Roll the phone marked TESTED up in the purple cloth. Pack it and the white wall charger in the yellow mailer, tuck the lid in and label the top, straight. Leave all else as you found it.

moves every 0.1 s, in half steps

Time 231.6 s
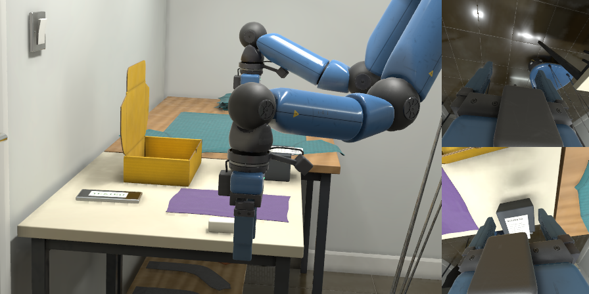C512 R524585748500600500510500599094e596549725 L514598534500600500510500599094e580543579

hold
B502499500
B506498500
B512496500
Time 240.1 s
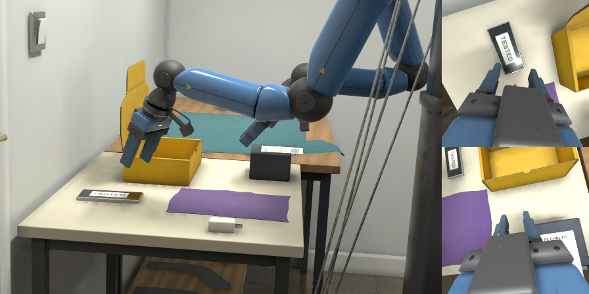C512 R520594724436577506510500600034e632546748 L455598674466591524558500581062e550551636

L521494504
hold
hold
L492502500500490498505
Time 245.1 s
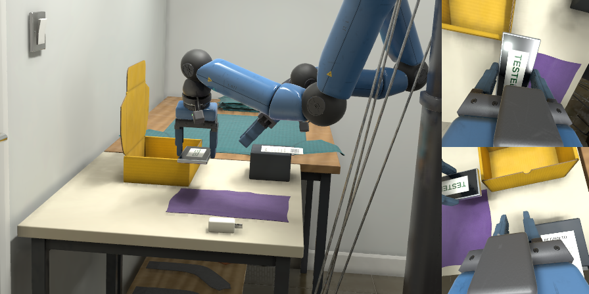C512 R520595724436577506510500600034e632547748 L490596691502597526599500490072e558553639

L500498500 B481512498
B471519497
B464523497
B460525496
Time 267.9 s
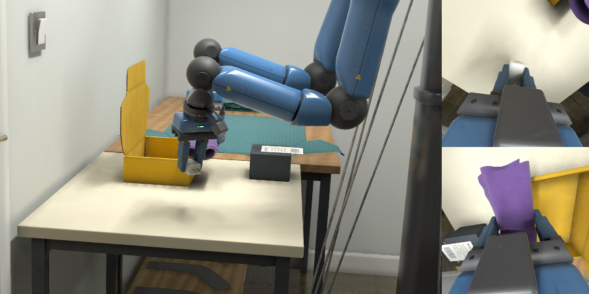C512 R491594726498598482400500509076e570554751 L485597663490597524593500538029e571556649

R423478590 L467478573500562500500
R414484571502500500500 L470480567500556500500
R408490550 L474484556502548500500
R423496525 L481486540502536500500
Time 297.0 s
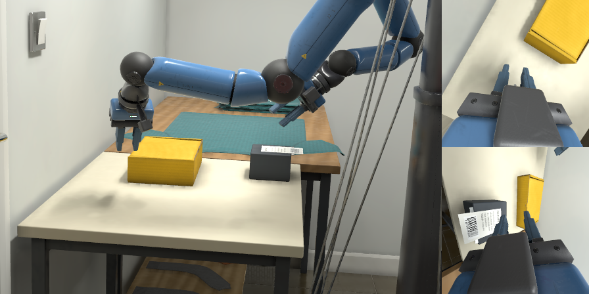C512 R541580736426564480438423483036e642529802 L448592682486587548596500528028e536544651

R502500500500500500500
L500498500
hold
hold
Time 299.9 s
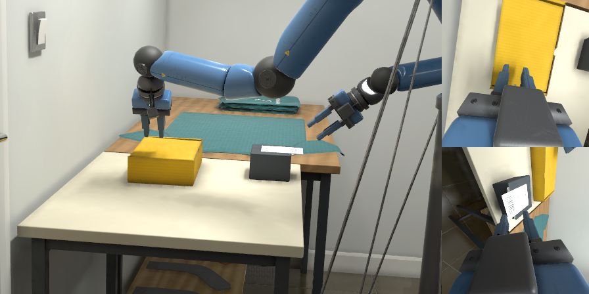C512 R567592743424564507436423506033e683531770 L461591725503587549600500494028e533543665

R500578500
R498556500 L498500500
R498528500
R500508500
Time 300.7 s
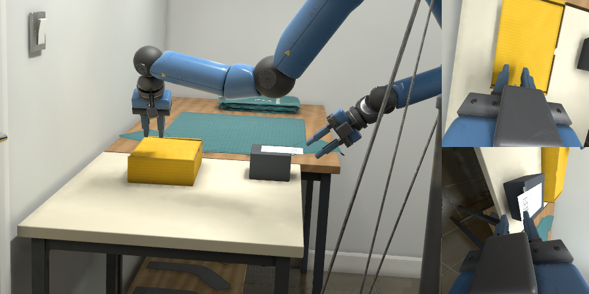C512 R567602743424564507436423506033e681534767 L461591724503587549600500494028e533543665

R482502501
R466502504
R458500504
R456496504
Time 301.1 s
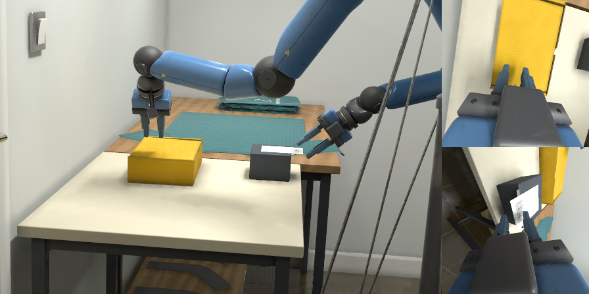C512 R560602744424564507436423506033e679537757 L461591724503587549600500494028e533543665

R464490503
R476486502
R488490502
R490494502500500502465
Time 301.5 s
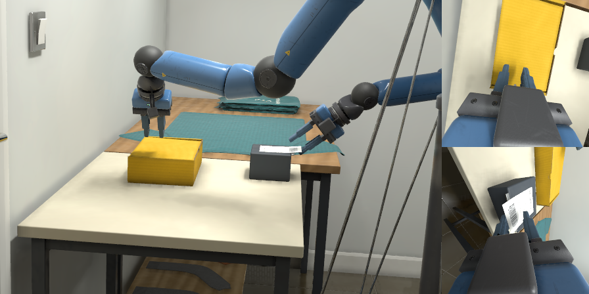C512 R556600744424564507436423506033e676540752 L461591724503587549600500494028e533543665

L498500500
hold
hold
R502500500
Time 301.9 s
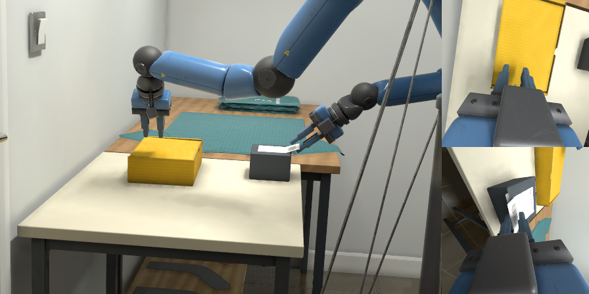C512 R555600744424564507436423506017e676540752 L461591724503587549600500494028e533543665

R500500500
hold
hold
hold
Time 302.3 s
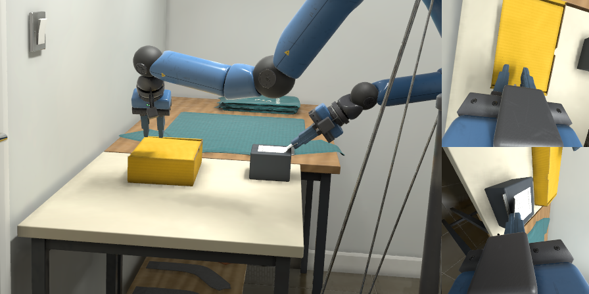C512 R555599744422563507438422506000e676540752 L461591724503587549600500494028e533543665

hold
hold
hold
R508486500
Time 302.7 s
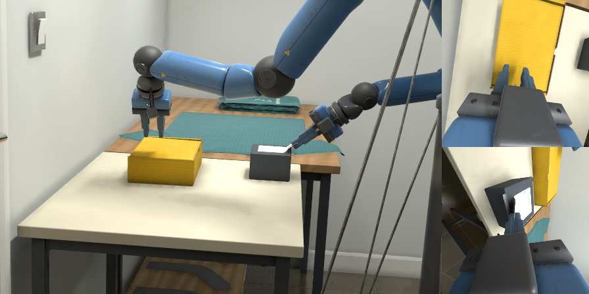C512 R555599744423563507437422506000e676540752 L461591724503587549600500494028e533543665

R514464499
R516440497
R512428498
R499424504
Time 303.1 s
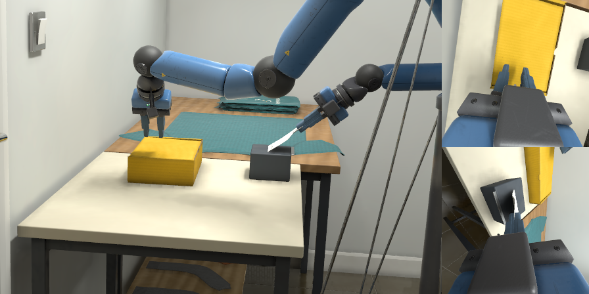C512 R558585744424564507436423506000e680537754 L461591725503587549600500494028e533543665

R476428511
R433448521
R393470528
R377484525
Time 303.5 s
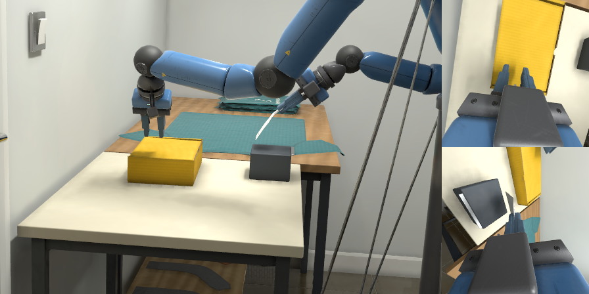C512 R540575749423564507436423506000e668546743 L461591724503587549600500494028e533543665

R373490520500498500500
R374494513
R377498505
R377504497
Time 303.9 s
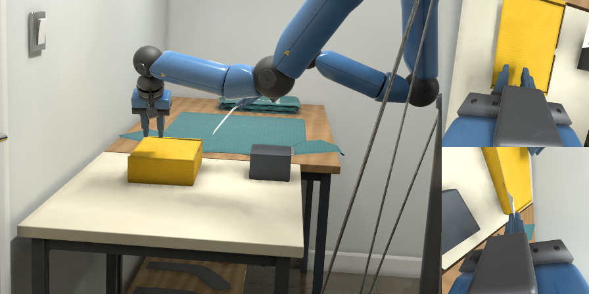C512 R512575751423564506436423505000e638556743 L461591725503587549600500494028e533543665

R376510491500498500500
R377516484
R380520478
R383522475
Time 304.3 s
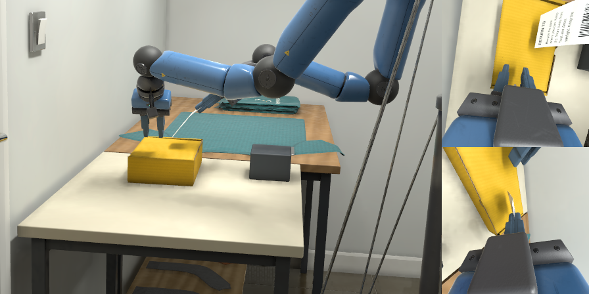C512 R485579747424564505436423505000e611556744 L461591724503587549600500494028e533543665

R391522474
R418518477500498500500
R448514481
R475508488
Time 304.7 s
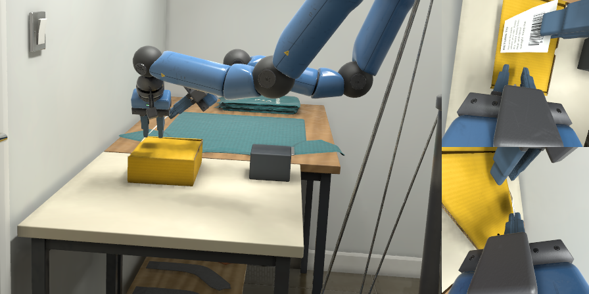C512 R468582743424565505436424504000e593552743 L460592724503587549600500494028e533543665

hold
R502502500
hold
R502504500
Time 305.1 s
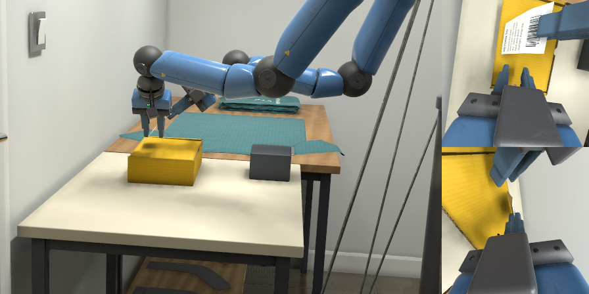C512 R468582743424564504436423504000e592551743 L461591724503587549600500494028e533543665

R510518500
R520534498
R528544499
R530550498 L501500504
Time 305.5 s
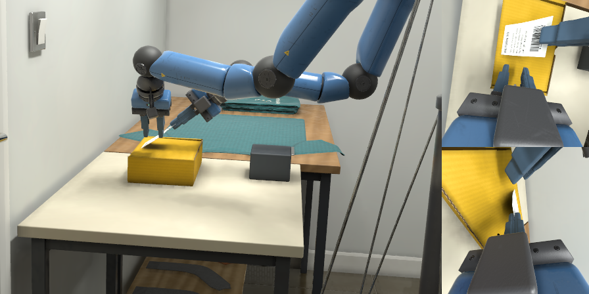C512 R472590743424564504436423504000e596553743 L461591725503587549600500494028e533543665

R526552497 L502506520
R518546499 L503512540
R512538500 L506520564
R506528501 L507526580
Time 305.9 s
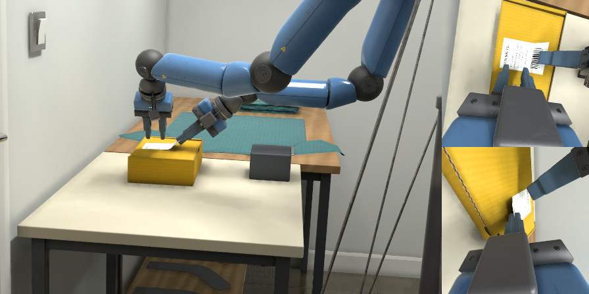C512 R476600742423564505436423504000e600554743 L461595735504587549600499494028e531541669

R504516501 L508532574
L506536556
L504532530
R502506500500500498512 L500524510
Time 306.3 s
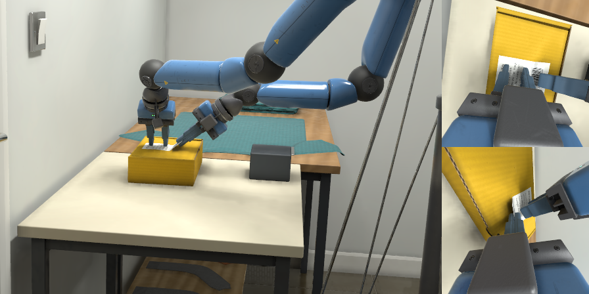C512 R476601742423563504437423504000e601554743 L462602745503587549600500494028e528536676

L498512502
R506504499499500496521 L500512500500500502500
R522500498 L500512502501500508500
R542492498499500496536 L502510502500500512500
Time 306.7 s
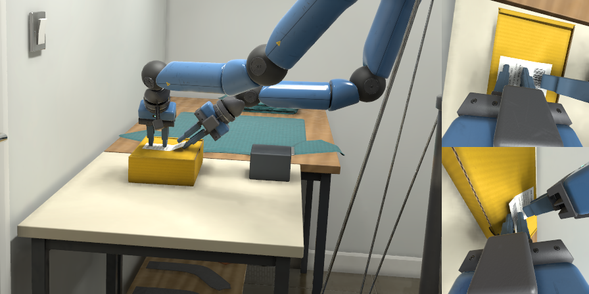C512 R479601742424564505436423504018e602554743 L462602746499586550600504494029e529537676

R560472507 L504510499500500508500
R568464518500500500526 L506508499
R571456529 L518496499500500500500
R570452536500500500510 L532486498500500500500
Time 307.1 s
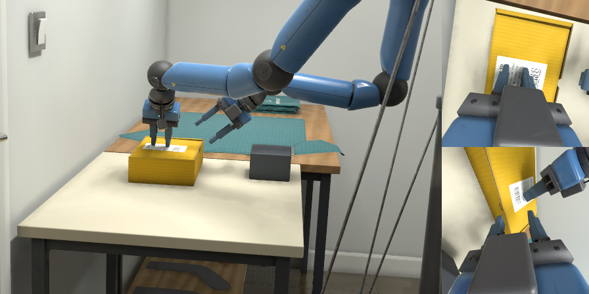C512 R494592747424564505436424504058e617557744 L465601746497587550600507494028e533540674

R561458531 L546488497500500502500
R545468522 L556502496500500502500
R525482512 L540516497
R507494503 L512520498
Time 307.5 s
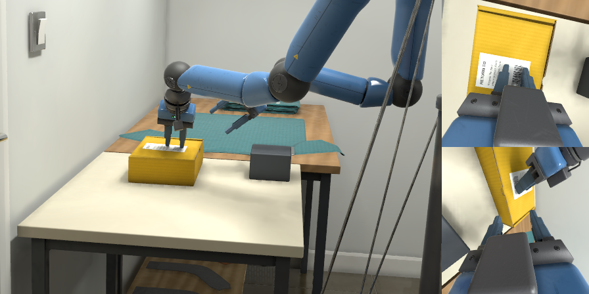C512 R503586751424564505436423504060e627557744 L474602745496586550600508494028e542546671

L500514500
L498512500
hold
hold
hold
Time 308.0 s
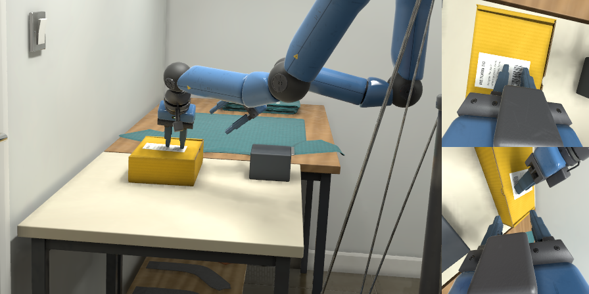C512 R503586751424564505436423504060e627557744 L474602745496586551600507494029e542546671

hold
R496500503
R494502503
hold
hold
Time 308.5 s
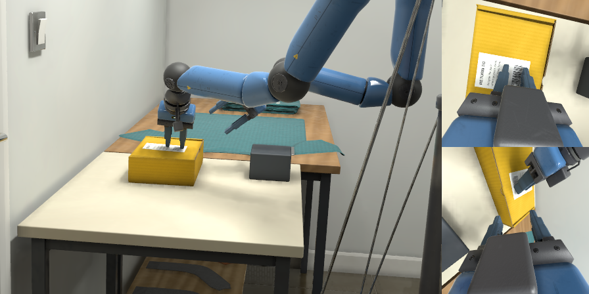C512 R502587751424564505436423504060e626557744 L474602745497586551600507494029e542546671

hold
L498492498
L498472490498500502512
L503450461500500502500
L511442427500500500526
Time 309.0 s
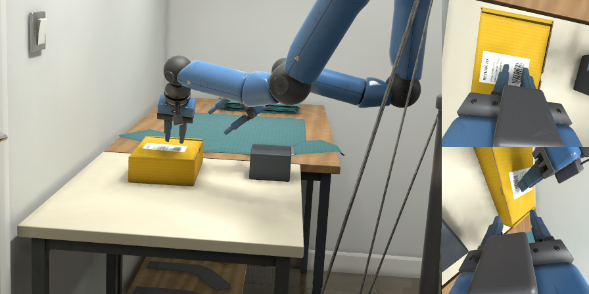C512 R502587751424565505436424504060e626557744 L474597741496587550600508494028e544548668

L514440410
L513446408500500500525
L511462427
L505476452
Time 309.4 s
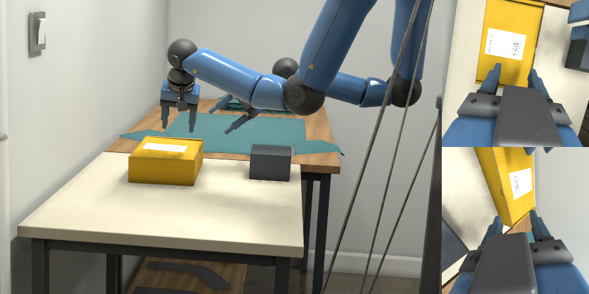C512 R502586751424564505436423504060e626557744 L477585723495586550600508495060e550552660

L502488477
R500500502
hold
hold
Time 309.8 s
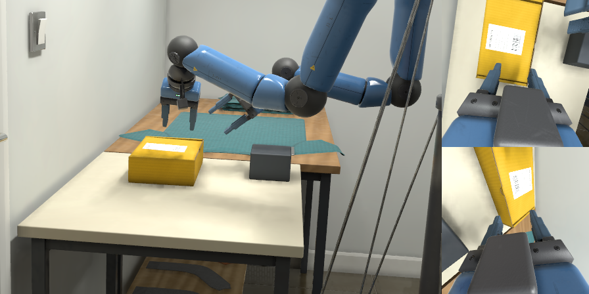C512 R502587751424564505436424504060e626557744 L477584720496587550600508494060e550552659

hold
hold
hold
hold
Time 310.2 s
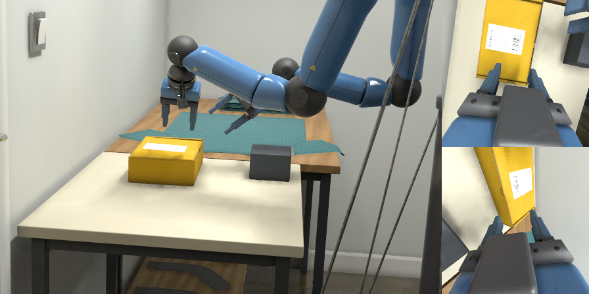C512 R502587751424564505436423504060e626557744 L477584720496587550600508494060e550552659

hold
hold
hold
hold
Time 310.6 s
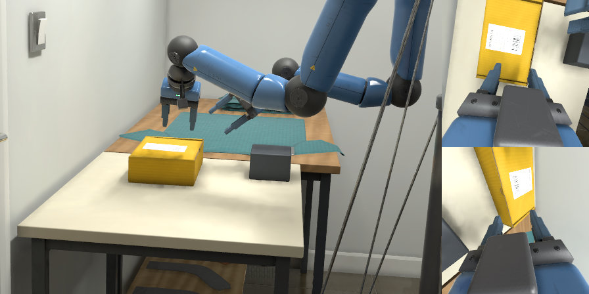C512 R502587751424564505436423504060e626557744 L477584720496587550600508494060e550552659

hold
hold
hold
hold
